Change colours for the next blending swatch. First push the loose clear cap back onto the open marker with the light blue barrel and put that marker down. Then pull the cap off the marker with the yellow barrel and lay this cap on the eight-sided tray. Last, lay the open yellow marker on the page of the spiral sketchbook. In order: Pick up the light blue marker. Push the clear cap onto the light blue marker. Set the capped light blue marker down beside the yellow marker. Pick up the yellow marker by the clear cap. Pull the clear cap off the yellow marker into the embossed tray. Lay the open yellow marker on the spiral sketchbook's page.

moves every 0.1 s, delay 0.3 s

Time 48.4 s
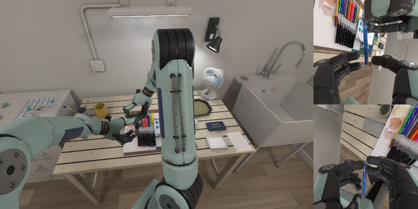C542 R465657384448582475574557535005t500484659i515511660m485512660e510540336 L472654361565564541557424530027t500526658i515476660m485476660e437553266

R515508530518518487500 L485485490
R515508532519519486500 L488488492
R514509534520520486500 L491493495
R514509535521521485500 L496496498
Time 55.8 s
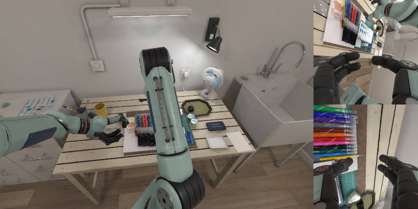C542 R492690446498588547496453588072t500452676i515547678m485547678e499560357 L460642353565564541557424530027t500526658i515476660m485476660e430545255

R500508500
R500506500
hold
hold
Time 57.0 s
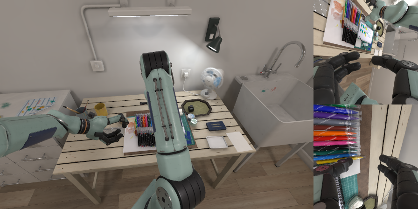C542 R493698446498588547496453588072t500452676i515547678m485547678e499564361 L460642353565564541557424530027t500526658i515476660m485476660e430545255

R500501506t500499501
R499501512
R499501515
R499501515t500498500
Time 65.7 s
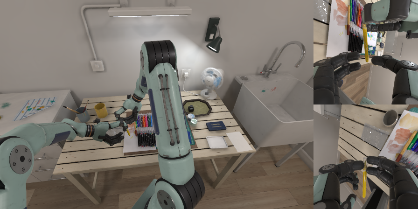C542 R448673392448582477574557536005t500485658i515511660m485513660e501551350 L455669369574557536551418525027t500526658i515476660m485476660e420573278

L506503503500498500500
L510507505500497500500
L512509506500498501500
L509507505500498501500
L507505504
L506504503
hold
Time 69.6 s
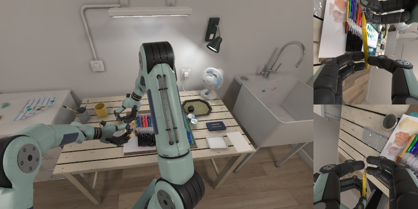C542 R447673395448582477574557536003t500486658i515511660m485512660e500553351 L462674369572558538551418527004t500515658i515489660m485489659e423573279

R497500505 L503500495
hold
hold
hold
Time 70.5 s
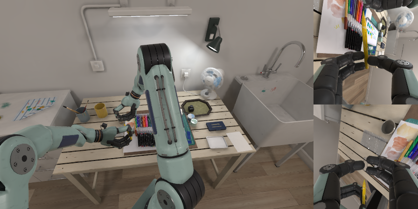C542 R447673400448583479576556534003t500486658i515511660m485512660e499554352 L464674365572558538551418527004t500515658i515489660m485489659e423570277

R558500524510522489500
R558499524510522489500m500494497e505489486
R557499525510522489500t500508496i500493497
R557500525510522489500t500507496
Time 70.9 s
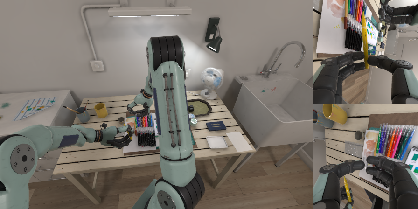C542 R470673410457590504589542516003t500486658i515511660m485512660e507547345 L464674365572558538551418527004t500515658i515489660m485489659e423570277

R558500525510522489500
R558501525510522489500
R557501525509521490500
R557505526505515492500
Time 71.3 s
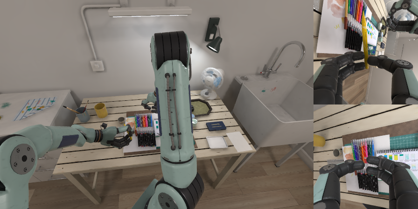C542 R494673420475593528596528492003t500486659i515511661m485512660e509543341 L464674365572558538551418527004t500515658i515489660m485489659e423570277

R558509527500509494500
R558513528496504496500
R557515527494502498500
R557515526493501498500
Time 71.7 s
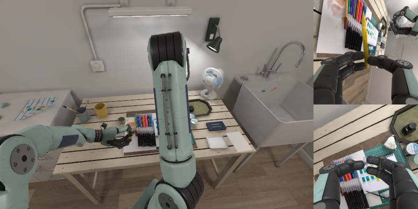C542 R519674431497591541593518468003t500486659i515511661m485512660e507545343 L464674365572558538551418527004t500515658i515489660m485489659e423570277

R558515526493500498500
R558514527494500499500
R557514526494500499500
R552513524494500499500
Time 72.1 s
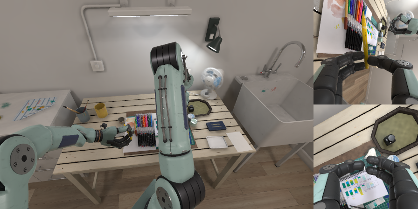C542 R543680442502594534592511463003t500486659i515511661m485512660e509558358 L464674365572558538551418527004t500515658i515489660m485489659e423570277

R547512522495500499500
R542511519496500499500
R536509516497500499500
R531508515497500499500
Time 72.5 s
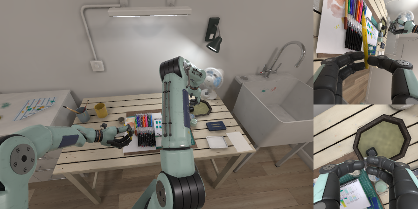C542 R567686452504597524592506462003t500486659i515511661m485512660e519577371 L464674365572558538551418527004t500515658i515489660m485489659e423570277

R529507514498500499500
R528514513498500499500
R524526511498500499500
R516534508 Lt500486492i500514492m500512493
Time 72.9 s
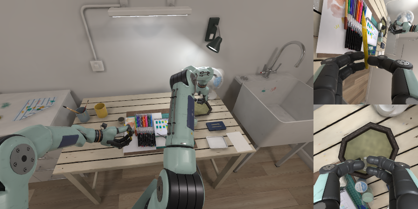C542 R583690459505598517592502462003t500486659i515511661m485512660e531594377 L464674365572558538551418527004t500515658i515489660m485489659e423570277

R507532504
R502524501501500500500
R499518500
R500514500
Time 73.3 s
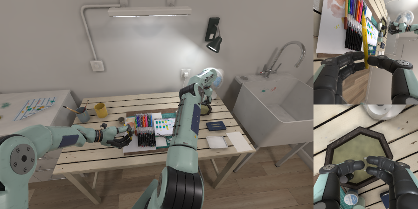C542 R592700463506599513592500462003t500486659i515511661m485512660e543613379 L464674365572558538551418527004t500515658i515489660m485489659e423570277

R500510501
R500505500
R500502500
hold
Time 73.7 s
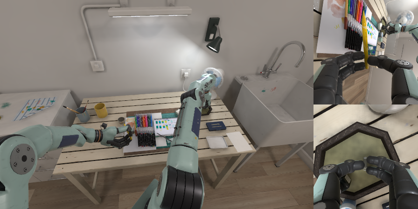C542 R593708463505599514592500462003t500486659i515511661m485512660e545619379 L464674365572558538551418527004t500515658i515489660m485489659e423570277

hold
hold
Rt500504498i500497498m500497498
Rt500499500i500499500m500499500
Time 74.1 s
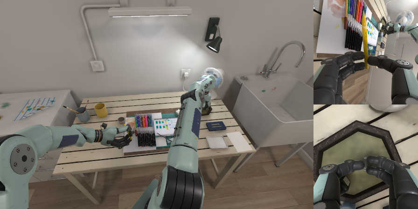C542 R593710463506599514592500461003t500486659i515511661m485512660e545620379 L464674365572558538551418527004t500515658i515489660m485489659e423570277

Ri500501500m500501500
hold
Rt500500499i500502500m500502500
Rt500499500
Rt500495500i500506500m500505500
Rt500491500i500509500m500508500
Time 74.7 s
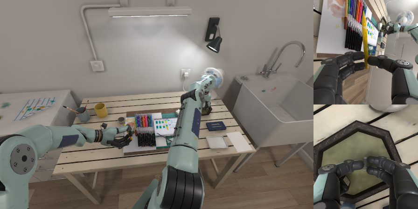C542 R593710463506599514592500461006t500484659i515512661m485513661e545620379 L464674365572558538551418527004t500515658i515489660m485489659e423570277

Rt500493500i500508500
Rt500497500i500505500m500504500
Ri500502499
hold
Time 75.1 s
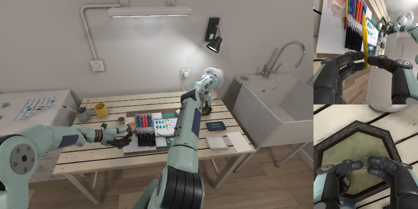C542 R593710463506599514592500461015t500480659i515517661m485517660e545620379 L464674365572558538551418527004t500515658i515489660m485489659e423570277

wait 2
R500488500t500499500i500501500m500501500
R499475499t500498500i500502500m500503500
R496458497500499499500
R491452494500497499500i500502500
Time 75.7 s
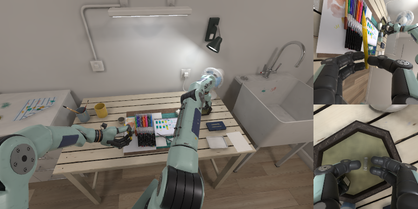C542 R593710463506599514592500461022t500477659i515522660m485521661e545620379 L464674365572558538551418527004t500515658i515489660m485489659e423570277

R485461491501495499500
R481477487502493498500
R478486485502492498500e470459493
R478487485502492498500
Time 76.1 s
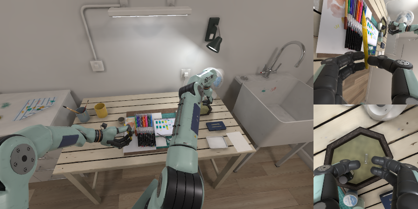C542 R591695462506599515593500463026t500475659i515523660m485524661e540607379 L464674365572558538551418527004t500515658i515489660m485489659e423570277

R475485483502491497500
R470483480502488497500
R465482477503487496500
R461480474503486496500
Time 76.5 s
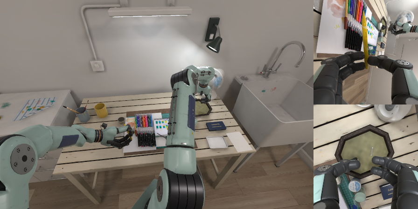C542 R583688457507598519596498474027t500475659i515524660m485524661e529589376 L464674365572558538551418527004t500515658i515489660m485489659e423570277

R457478471504484496500
R455475469504482495500
R453475468504482495500 L500499499
R452475468504482495500
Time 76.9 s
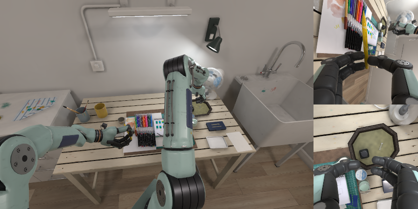C542 R569680448508596526599494491027t500475659i515524660m485524661e520569366 L464674365572558538551418527004t500515658i515489660m485489659e423570277

R453476469504482495500e507461454
R458478472503484496500e515468458
R464481476503486497500e515477464
R467484479502488497500e513482469
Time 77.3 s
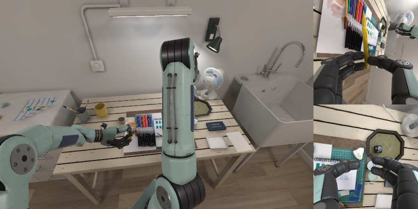C542 R549670435507594535598486517027t500475659i515524660m485524661e516549348 L464674365572558538551418527004t500515658i515489660m485489659e423570277

R462487476498490501500e515486474
R456489472493492505500e515490480
R452494469488494509500e512494488
R449498468484496512500e506498496
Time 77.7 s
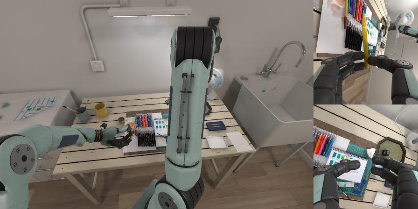C542 R533662425505591541591479536027t500475659i515524660m485524661e522537332 L464674365572558538551418527004t500515658i515489660m485489659e423570277

R448499467482497514500e499501502
R448499467482497515500
R448499468482497515500
R448500468482497514500
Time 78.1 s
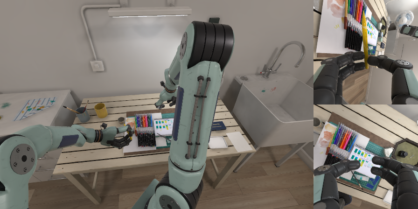C542 R513659413491596528589495546027t500475659i515524660m485524661e527535326 L464674365572558538551418527004t500515658i515489660m485489659e423570277

R448501468482497514500
R447501468482497515500
R449501469482498515500 Lt500487493m500513493
R451503471483498514500
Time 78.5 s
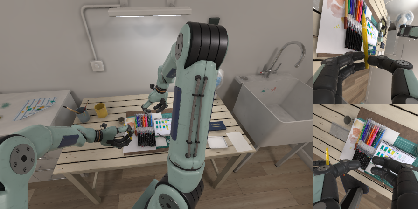C542 R491659399472596504585523548027t500475659i515524660m485524661e524536329 L464674365572558538551418527004t500515658i515489660m485489659e423570277

R459508476487498511500
R469515483492499507500
R479518489
R486517493499500502500
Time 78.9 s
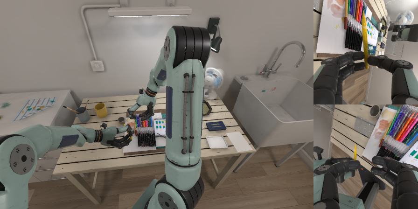C542 R470660385455587480576549542027t500475659i515524660m485524661e517539335 L464674365572558538551418527004t500515658i515489660m485489659e423570277

R492511496
R496505498
hold
hold
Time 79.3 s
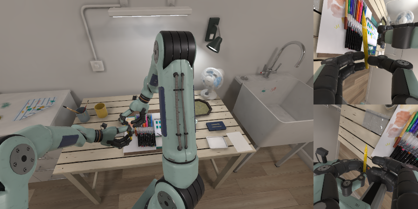C542 R460666379450582473572557539027t500475659i515524660m485524661e511543340 L464674365572558538551418527004t500515658i515489660m485489659e423570277

hold
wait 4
R497507498
R493513497499500500500
R492515496
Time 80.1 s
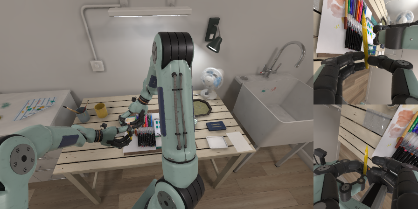C542 R459667379449582474572557539027t500475659i515524660m485524661e510543341 L464674365572558538551418527004t500515658i515489660m485489659e423570277

R493511497
hold
R499501499
hold
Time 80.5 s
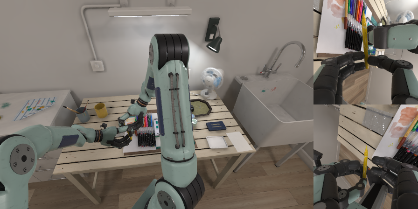C542 R457672378449582473572558538027t500475659i515524660m485524661e508545343 L464674365572558538551418527004t500515658i515489660m485489659e423570277

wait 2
Rt500504500i500496500m500496500
Rt500506500i500495500m500494500
Ri500495500
Rt500504500i500495500m500494500
